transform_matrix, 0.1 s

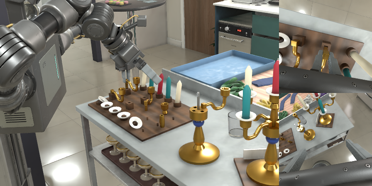R 498 -276 525, 55 30 -78, 39 -92 -8, 110. L 325 777 105, -3 4 -100, 80 60 -1, 17. Camera 542 -1300 889, -6 92 -39, 100 4 -7
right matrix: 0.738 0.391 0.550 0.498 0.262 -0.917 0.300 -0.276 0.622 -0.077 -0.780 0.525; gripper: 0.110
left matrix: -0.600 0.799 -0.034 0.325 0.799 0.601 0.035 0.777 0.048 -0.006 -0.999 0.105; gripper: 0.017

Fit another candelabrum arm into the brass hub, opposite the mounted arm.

right matrix: 0.738 0.391 0.550 0.497 0.261 -0.917 0.301 -0.277 0.622 -0.078 -0.779 0.525
left matrix: -0.545 0.838 -0.030 0.335 0.837 0.546 0.030 0.750 0.041 -0.009 -0.999 0.130; gripper: 0.010
